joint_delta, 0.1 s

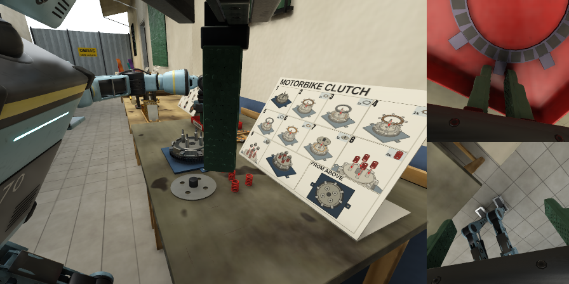R joints 159 65 -91 111 -61 114 -107, 398 -338 253, 0 0 -100, -35 -94 0, 110. L joints 124 64 -92 68 91 -91 35, 556 549 17, -1 0 -100, 52 -85 -1, 18. Torso joints 337. Base. Camera 389 -398 307, 21 91 -36, 98 -22 1

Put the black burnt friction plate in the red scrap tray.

L500500500500500500500510 B500500500
